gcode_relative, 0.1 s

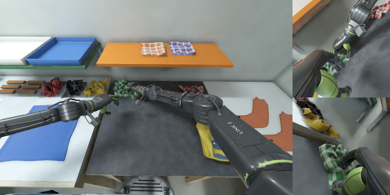R 643 113 26, 31 35 -89, 58 67 46, 36, tips 15 24 124, 24 74 125, 6 74 125, -10 40 66, -21 39 60. L 457 193 110, 26 -16 -95, -81 50 -31, 46, tips 15 -17 124, 24 -77 125, 6 -77 125, -10 -40 66, -22 -39 60. Base. Camera 101 5 610, 66 1 -75, 2 -100 0

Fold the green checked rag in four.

T1 G91 G1 X-4.5 Y-6.3 Z0.5 A0.0 B0.0 C0.0 S47.3
T1 M100 (thumb) -0.4 -1.6 -0.4
T2 G91 G1 X0.0 Y0.0 Z0.0 A0.0 B0.0 C0.0 S45.7
